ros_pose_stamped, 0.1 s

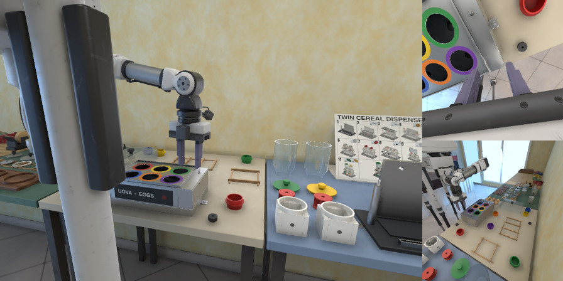R 497 -143 160, 0 1 -100, -20 -98 -1, 45. Base. Camera -71 -345 370, 94 23 -23, 24 -97 1
pose: {position: {x: 0.4968, y: -0.1430, z: 0.1599}, orientation: {x: -0.995, y: 0.102, z: 0.000, w: 0.005}}
gripper: {position: 0.0450}
base: {forward: 0.0000, left: 0.0000, turn_left: 0.000}

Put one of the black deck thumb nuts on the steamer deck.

pose: {position: {x: 0.4823, y: -0.1784, z: 0.1457}, orientation: {x: -0.999, y: -0.054, z: 0.001, w: 0.000}}
base: {forward: -0.0002, left: 0.0000, turn_left: 0.000}
